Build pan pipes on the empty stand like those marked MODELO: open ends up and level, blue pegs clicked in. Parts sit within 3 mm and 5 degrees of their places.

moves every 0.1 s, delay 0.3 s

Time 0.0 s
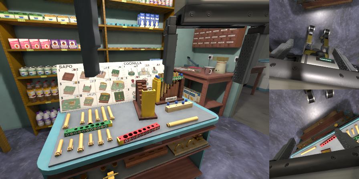C520 R531512294500600500400500501110e588477256 L475505279500600500600500500110e413476253 E500520

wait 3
R500501500e502496501 L500501500e498496501
Re503494501 Le497494501
Re503492501 Le496492501
Re503492501 Le496492501
Re504490502 Le496490501
Re504489502 Le495489502
Re504487502 Le495487502
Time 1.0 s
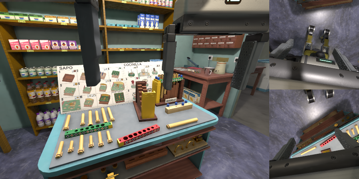C520 R531515294500600500400500501110e589478257 L475508279500600500600500500110e412477253 E500520

Re504486502 Le495486502
Re505485503 Le495485502
Re505484503 Le495484503
Re504484504 Le495484503
Re504484504 Le496484503
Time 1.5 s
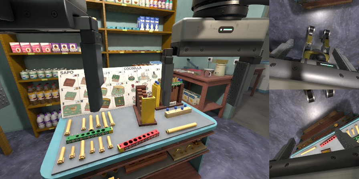C520 R531523294500600500400500501110e592480257 L475516279500600500600500500110e409478254 E500520

Re503484504 Le496484504
Re503484504 Le497484504
Re502484504 Le497484504
Re502484504 Le497484504
Re502484505 Le498483504
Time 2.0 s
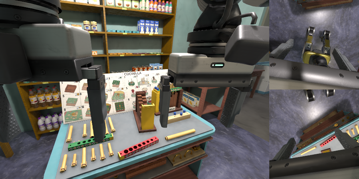C520 R531534294500600500400500501110e594482259 L475527279500600500600500500110e407481256 E500520

Re501484505 Le498483504
Re501484505 Le499483505
Re500484506 Le499483505
Re500483506 Le500483505
Re499483506 Le500482505
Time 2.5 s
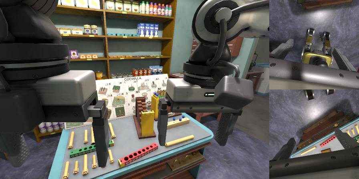C520 R531545294500600500400500501110e595484262 L475538279500600500600500500110e406483258 E500520

Re499485505 Le500485504
R500500500e499489504 Le500488504
Re499492503 L500499500e500491503
R500499500e500493503 Le500493502
R500499500e500495502
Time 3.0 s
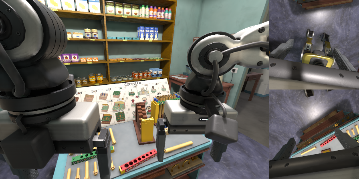C520 R531556294500600500400500501110e595486265 L475549279500600500600500500110e406484260 E500520

Re500497501
hold
hold
R507503504 L495502505
R515508509 L489506511
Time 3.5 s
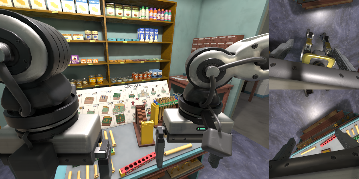C520 R531560294500600500400500501110e595487266 L475553279500600500600500500110e406485262 E500520

R526516516 L482513519
R536521522 L475518525
R540523524e529532500 L471520529e481519501
R539523523e529537501 L469521530e483519500
R530518518e521528500 L469521530e484519501
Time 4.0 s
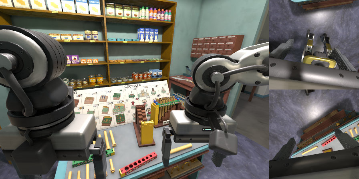C520 R537564298500600500400500501110e599491266 L470557284500600500600500500110e402489263 E500520

R520512513e511514498 L469521530e485521502
R509505506 L469521530e485526504
R503501502 L471519528e487525504
L479514521e492516502
L487509513e496511502
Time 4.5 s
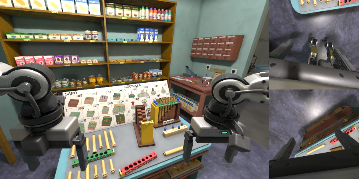C520 R555575309500600500400500501110e611506266 L452569301500600500600500500110e391503264 E500520

L494504506e498507502
Le499504501
hold
hold
hold
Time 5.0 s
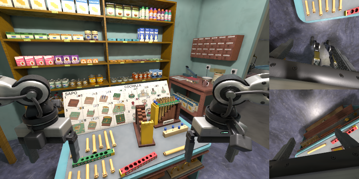C520 R555575309500600500400500501110e611506266 L444575309500600500600500500110e388509265 E500520

hold
B501500498
B504500492
B507500484
B511500475
L501500501 B515499466
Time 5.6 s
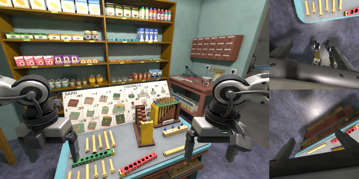C520 R555575309500600500400500501110e611506266 L444575309500600500600500500110e388510265 E500520

B519499458
R501501500 B523499451
B526499444
B528499438
R501500500 L501500501 B530498432
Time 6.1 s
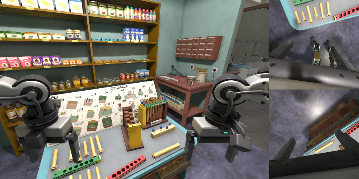C520 R555575309500600500400500501110e610506267 L444575310500600500600500500110e387509262 E500520

B532498428
L501500500500501500500 B534497424
B536497421
B537497419
B537498418
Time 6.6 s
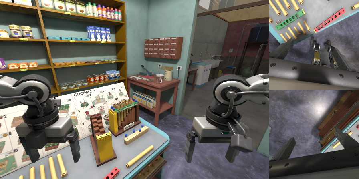C520 R556575309500600500400500501110e610506267 L444575310500600500600500500110e387509260 E500520

R500500500500501500500 B536497418
B536497419
B536497421
B535498424
B533498427
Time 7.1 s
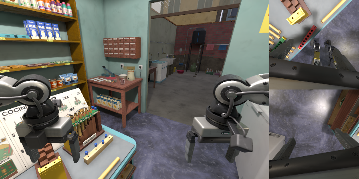C520 R556575309500600500400500501110e610506267 L445575310500600500600500499110e387509260 E500520

B530498431
B528498437
B525499443
B523499450
B520499457
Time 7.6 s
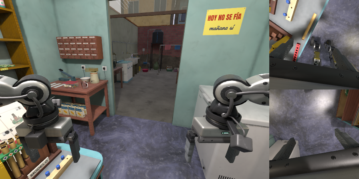C520 R556575309500600500400500501110e610506267 L444575310500600500600500499110e387509261 E500520

B516499465
R500500500500499500500 B512500473
L499500499 B508500482
L498500499500499500500 B504500490
R499500500 B501500499
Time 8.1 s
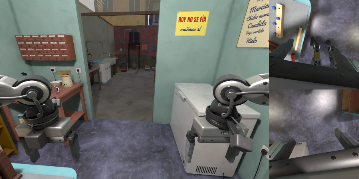C520 R556575309500600500400500501110e611506266 L444575310500600500600500499110e388509263 E500520

B500500507
B500500514
B500500520
R499500500 B500500527
B500500534
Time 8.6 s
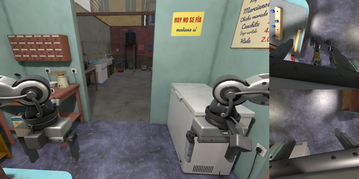C520 R555575309500600500400500501110e612506265 L444575310500600500600500500110e388510266 E500520

L499500499 B500500541
B500500547
B500500553
B500500558
B500500563
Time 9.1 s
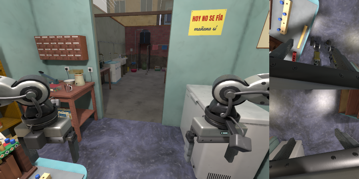C520 R555575309500600500400500501110e611506266 L444575309500600500600500500110e388510265 E500520

R499500501 B500500568
B500500572
L499500500 B500500575
B500500578
B500500581
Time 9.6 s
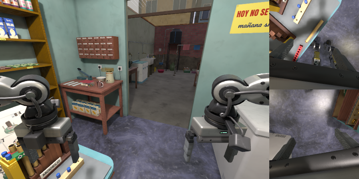C520 R555575309500600500400500501110e613506263 L444575309500600500600500500110e389510268 E500520

B500500583
B500500584
B500500584
B500500584
B500500583
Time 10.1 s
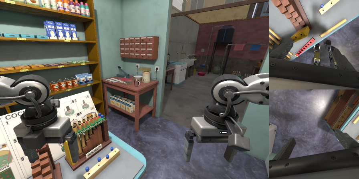C520 R555575309500600500400500501110e613506263 L444575309500600500600500500110e389510268 E500520

B500500582
B500500580
B500500577
B500500574
B500500571
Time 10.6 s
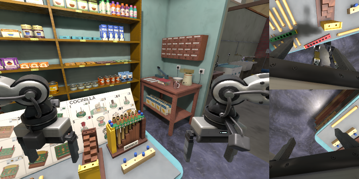C520 R555575309500600500400500501110e613506263 L444575309500600500600500500110e389510268 E500520

B500500567
B500500562
B500500557
L501500500 B500500552
R501500499 B500500546
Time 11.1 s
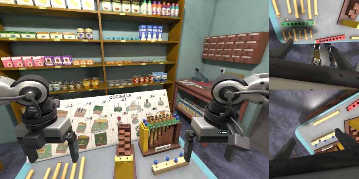C520 R555575309500600500400500501110e612506264 L444575309500600500600500500110e389510267 E500520

B500500540
B500500533
B500500526
B500500519
B500500512
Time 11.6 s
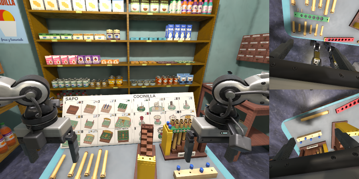C520 R555575309500600500400500501110e612506265 L444575309500600500600500500110e389510266 E500520

R501500500 L501500501
hold
hold
hold
hold
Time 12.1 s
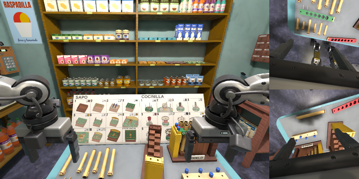C520 R555575309500600500400500501110e612506266 L444575310500600500600500500110e388510265 E500520

E500507
E500528
E500554
E500571
E500567
hold
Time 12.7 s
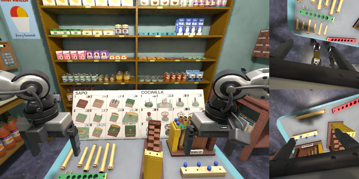C523 R555574309500600500400500500110e612505266 L444574310500600500600500500110e388508265 E500524

hold
hold
hold
hold
hold
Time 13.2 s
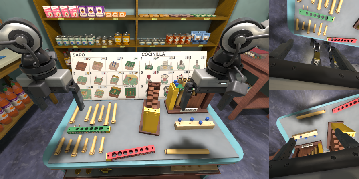C538 R555567312500600500400500500110e612498269 L444567312500600500600500500110e388502268 E500539

hold
L501504501500496500493
L502509503500492500500
L504515506501488499493
L505519507501484499500
L506521508501481499493e502510510
L506521508502481499500e502512510
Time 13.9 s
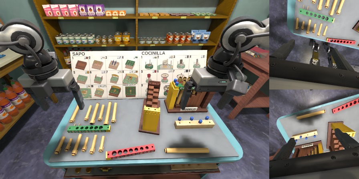C538 R555567312500600500400500500110e612498269 L444569313500600500600500506103e389502269 E500539

L506522508502481499493
L506522508501480498500
L506522508501480498493
L505522508502481499500
L505522508502481499493e504513510
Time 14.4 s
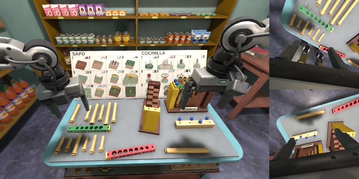C539 R555567312500600500400500500110e612498269 L447580317501600503592498538082e391506274 E500539

L506522508501480499500e504516511
L506522508501480499493e506512511
L506522509502481499500
L506522508502481498493
L505522508501480498500
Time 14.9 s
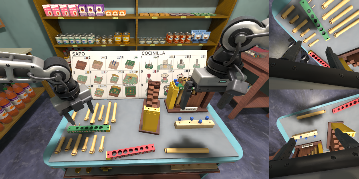C538 R555567312500600500400500500110e612498269 L451592321502600505572495569068e394512280 E500539

L505522508501480499493
L505522508502481499500
L506521508502481499493
L505521508501481499500
L505521508501481499497
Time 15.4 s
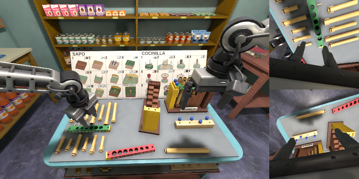C538 R555567312500600500400500500110e612498269 L454605326502600508541492591047e398518286 E500539

L505520507502482499500e510509508
L504516506502486499500e508506506
L503511504501490499500e507505505
hold
L500502500
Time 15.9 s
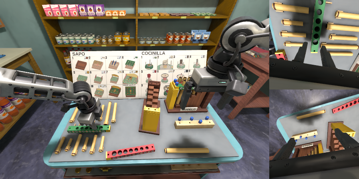C538 R555567312500600500400500500110e612498269 L456616330500599511507489599037e404524291 E500539

L500500500500500500500
hold
L500501501
L500507501
L500514502e500514501
L500519502e500520500
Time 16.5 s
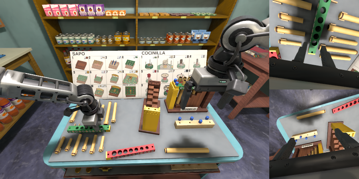C538 R555567312500600500400500500110e612498269 L457619331500599512498488599037e406525292 E500539

L499520502e502518501
L500516502
L500511502
L500507501
hold
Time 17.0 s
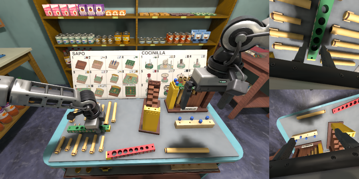C539 R555567312500600500400500500110e612498269 L457627332500599512498488599037e407532293 E500539

hold
L501500499500500500493
hold
L500500500500500500493
hold
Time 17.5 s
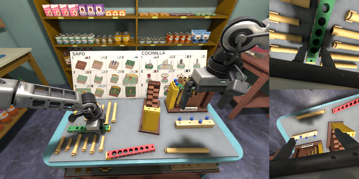C538 R555567312500600500400500500110e612498269 L457630332500599512498488599032e408534293 E500539

L500500500500500500493
hold
L500500500500500500493
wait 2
L500491499
L500481498
L500473497
L500472497500501500500
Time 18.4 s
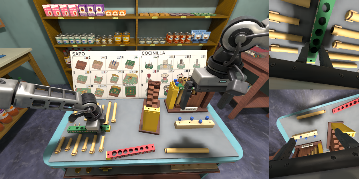C539 R555567312500600500400500500110e612498269 L457630332500599512498488599027e408534293 E500539

L503476498500505500500
L506481499499509501500
L511479501499514501500
L518475502499517501500
L521475502499518501500
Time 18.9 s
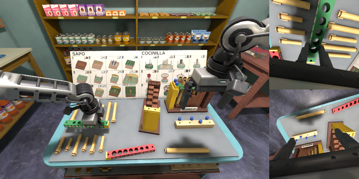C538 R555567312500600500400500500110e612498269 L458616331500599512505488599027e404526291 E500539

L523475504499519501500
L523475504499519501500e515487507
L524475504500519501500e516487507
L524476504500519500500e517489507
L525477504499519500500
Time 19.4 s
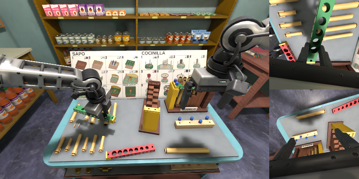C539 R555567312500600500400500500110e612498269 L468603332502599510535490593027e408522293 E500539

L526478505499519501500
L526479505500519501500
L527480505500519501500
L527482505500519501500
L528484505499519501500
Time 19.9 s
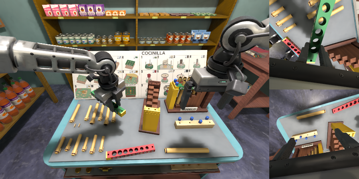C539 R555567312500600500400500500110e612498269 L482591335504600507566492575027e417516297 E500539

L529486505499519501500
L530488505500519501500
L531490505500519500500
L532492505499519500500
L532494506500519501500
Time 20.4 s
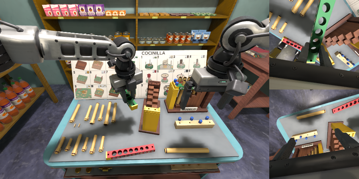C539 R555567312500600500400500500110e611498269 L499581338505600504590494543027e433514302 E500539

L533497506500519501500
L532499506500518501500
L530501505500518501500
L527503505500519501500
L520507504500517500500
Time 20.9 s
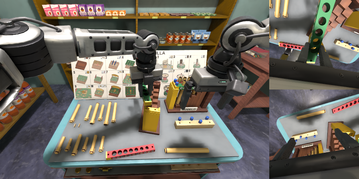C538 R555567312500600500400500500110e611498269 L515579340505600501599495512027e448517303 E500539

L512510502500513500500
L505511501500507500500
L501511501500503500500
L500507501
hold
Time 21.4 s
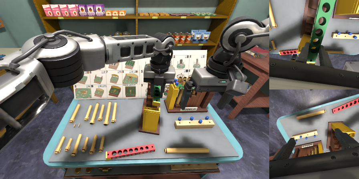C539 R555567312500600500400500500110e611498269 L526582342504600499599496483027e464522301 E500539

hold
hold
L500502499500500498500
L500504499500499495500
L500505500499499494500
L500505500499500495500
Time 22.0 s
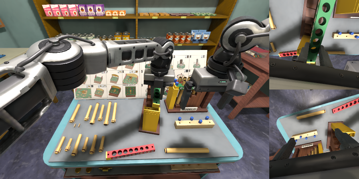C538 R555567312500600500400500500110e611498269 L526585342504600499598496482027e465524301 E500539

L501504500500500497500
L500503500
L500506500
L500509500
L500506500
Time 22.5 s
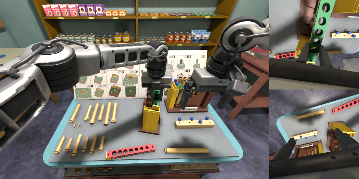C539 R555567312500600500400500500110e612498269 L526587342512599498598488483027e460525303 E500539

hold
hold
L500501500500500500510
L500501500500500500505
hold
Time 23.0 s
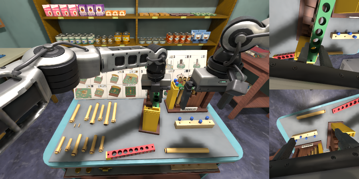C538 R555567312500600500400500500110e611498269 L526590342512599498598488483027e460527303 E500539

hold
R498502500500502500493 L500495500
R493506499500505500500 L500488500
R486512498500509500500 L497482500
R479518497500514500500e490507517 L491479500
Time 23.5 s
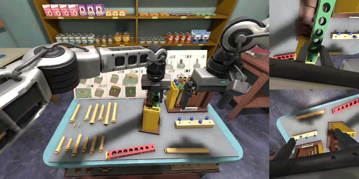C538 R555567312500600500400500501110e611498269 L526590342512599498598488483032e460527303 E500539

R475522496500518500493 L479480500
R473523497500519500500 L464485501e464485502
R472523497500519500493 L454490500
R472523496500519501500 L450493500
R473523496500519501493 L450495500
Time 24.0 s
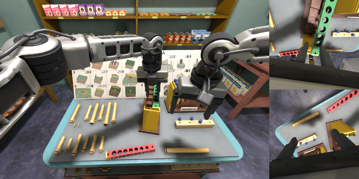C539 R545576310500600500403501524098e606499276 L519580342512599499598488483032e454522303 E500539

R473523496500519500500 L450495500
R473524496500519500493 L450495500
R472523496501519501500 L451495500
R473523497501520501493 L459496500
R473523497500520500500e468507516 L471497500
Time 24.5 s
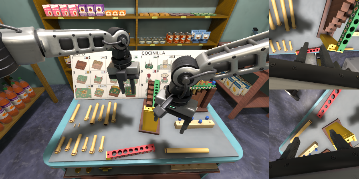C539 R530589308501600499418501557077e593501288 L492577342512599499598488483032e429517301 E500539

R473524497500519500493e466508515 L483499500
R473524496500519500500e468511513
R473523496500519501493e469513511 L499500500
R473523496500519501500
R474523496500519500493
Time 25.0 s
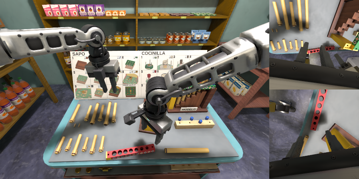C538 R516602307501600500443500582063e576505297 L476575342512599499598488483032e415517296 E500539

R474523496500519500500
R477519497501516500496
R483514498501512500500
R491508499500507501500
R497503500
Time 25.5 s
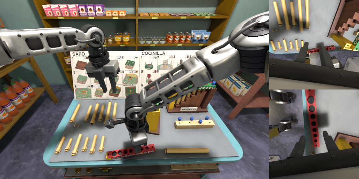C539 R501615304500600500475500597045e559514302 L476575342512599498598488483032e414517296 E500539

hold
hold
hold
R500507500
R500516500
R500520500
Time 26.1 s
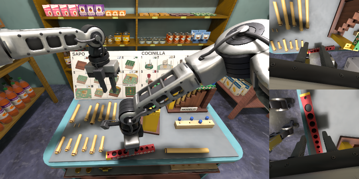C538 R497618304500600500484500599045e554517303 L476575342512599498598488483032e414517296 E500539

R500519500e498518502
R501517499e502518502
R501513500e502516501
R500507500
hold
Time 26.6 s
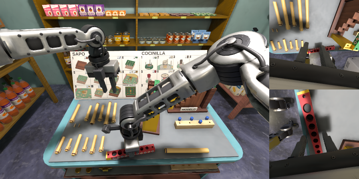C539 R498625304500600500484500599045e553523304 L476575342512599498598488483032e414517296 E500539

R500499500
R500500500500500499493
hold
R500500500500500500493
hold
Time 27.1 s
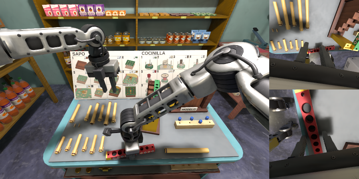C538 R498628304500600500484500599045e553527304 L476575342512599498598488483032e414517296 E500539

R500500500500500500493
R500500500
R500500500500500500493
hold
hold
